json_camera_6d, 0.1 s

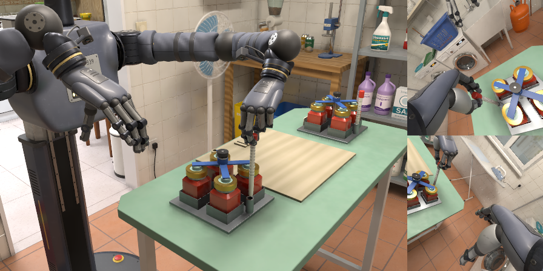R -164 5 681, 1 92 39, 96 9 -26, 96, tips 15 -12 123, 21 106 124, 4 106 125, -13 107 122, -28 104 102. L 114 4 864, 1 92 39, 58 -32 75, 10, tips 15 -34 125, 24 -58 126, 6 -59 126, -10 -43 56, -22 -41 51. Base. Camera 557, -1 -92 -39
{"right": {"position": [-0.164, 0.005, 0.681], "rotation": [0.276, -0.376, 0.884, 0.961, 0.095, -0.259], "gripper": 0.096, "thumb": [0.015, -0.012, 0.123], "index": [0.021, 0.106, 0.124], "middle": [0.004, 0.106, 0.125], "ring": [-0.013, 0.107, 0.122], "little": [-0.028, 0.104, 0.102]}, "left": {"position": [0.114, 0.004, 0.864], "rotation": [-0.811, -0.218, 0.543, 0.585, -0.321, 0.745], "gripper": 0.010, "thumb": [0.015, -0.034, 0.125], "index": [0.024, -0.058, 0.126], "middle": [0.006, -0.059, 0.126], "ring": [-0.010, -0.043, 0.056], "little": [-0.022, -0.041, 0.051]}, "base": [0.000, 0.000, 0.000]}

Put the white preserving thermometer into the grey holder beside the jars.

{"right": {"position": [-0.164, 0.005, 0.681], "rotation": [0.275, -0.376, 0.885, 0.961, 0.095, -0.259], "gripper": 0.096, "thumb": [0.015, -0.012, 0.123], "index": [0.021, 0.106, 0.124], "middle": [0.004, 0.106, 0.125], "ring": [-0.013, 0.107, 0.122], "little": [-0.028, 0.104, 0.102]}, "left": {"position": [0.113, 0.007, 0.865], "rotation": [-0.811, -0.218, 0.543, 0.585, -0.321, 0.745], "gripper": 0.000, "thumb": [0.016, -0.046, 0.121], "index": [0.022, -0.051, 0.123], "middle": [0.006, -0.054, 0.123], "ring": [-0.010, -0.043, 0.055], "little": [-0.022, -0.041, 0.051]}, "base": [0.000, 0.000, 0.000]}
